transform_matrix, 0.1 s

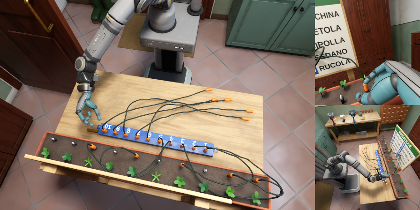R 676 -136 192, 50 68 -54, 82 -57 5, 13, tips 13 22 104, 13 57 105, 5 37 62. Base. Camera 871 182 892, -40 -13 -91, -21 98 -4
matrix: 0.269 0.822 0.502 0.676 0.471 -0.567 0.675 -0.136 0.840 0.055 -0.540 0.192; gripper: 0.013; thumb: 0.013 0.022 0.104; index: 0.013 0.057 0.105; middle: 0.005 0.037 0.062
base: 0.000 0.000 0.000

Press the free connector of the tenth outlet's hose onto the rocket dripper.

matrix: 0.246 0.853 0.461 0.663 0.503 -0.519 0.691 -0.105 0.828 0.062 -0.557 0.192; gripper: 0.012
